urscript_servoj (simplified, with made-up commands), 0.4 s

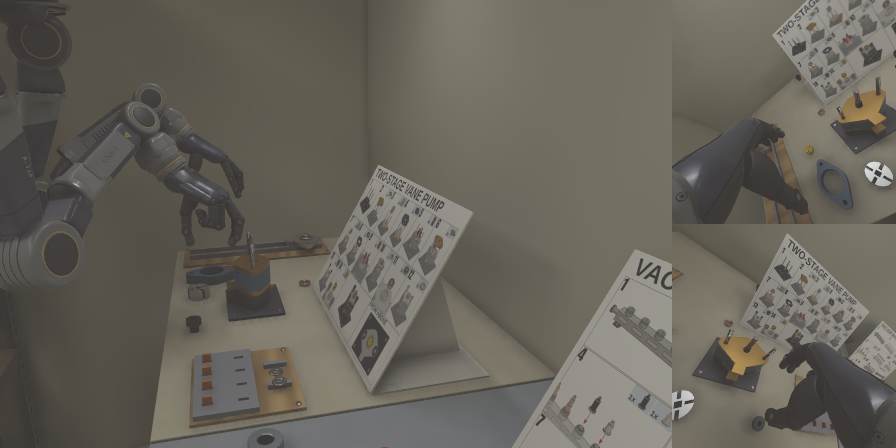R joints -24 15 -37 103 -28 -103 65, 368 29 1015, 0 -1 -100, 97 -23 0, 62, tips 16 7 124, 24 84 125, 7 86 125, -10 41 66, -21 39 60. L joints 20 -6 0 129 12 -87 -17, 376 261 1049, 1 1 -100, -100 1 -1, 96, tips 15 9 124, 21 -102 126, 4 -102 125, -12 -103 122, -28 -100 104. Torso joints 751. Base. Camera 383 -959 1308, 21 94 -27, 97 -22 -2
right: servoj([-0.4199, 0.2563, -0.6408, 1.8061, -0.4815, -1.7948, 1.1273])
right: rq_move(90)
right: set_thumb([0.016, 0.007, 0.124])
right: set_index([0.024, 0.084, 0.125])
right: set_middle([0.007, 0.086, 0.125])
right: set_ring([-0.010, 0.041, 0.066])
right: set_little([-0.021, 0.039, 0.060])
left: servoj([0.3441, -0.1022, 0.0017, 2.2501, 0.2036, -1.5202, -0.3011])
left: rq_move(1)
left: set_thumb([0.015, 0.009, 0.124])
left: set_index([0.021, -0.102, 0.126])
left: set_middle([0.004, -0.102, 0.125])
left: set_ring([-0.012, -0.103, 0.122])
left: set_little([-0.028, -0.100, 0.104])
set_torso([0.751])
set_base([0.000, 0.000, 0.0000])

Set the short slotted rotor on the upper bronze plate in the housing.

right: servoj([-0.6862, 0.4263, -0.6578, 1.4454, -0.3988, -1.7913, 1.5073])
right: rq_move(103)
right: set_thumb([0.015, 0.011, 0.124])
right: set_index([0.024, 0.083, 0.125])
right: set_middle([0.007, 0.084, 0.125])
right: set_little([-0.021, 0.039, 0.059])
left: servoj([0.5345, -0.0048, 0.2241, 2.1868, 0.4360, -1.6689, -0.5945])
left: rq_move(3)
left: set_thumb([0.015, 0.008, 0.125])
left: set_index([0.021, -0.101, 0.126])
left: set_ring([-0.012, -0.102, 0.122])
left: set_little([-0.028, -0.102, 0.104])
set_base([0.000, 0.000, -0.0004])
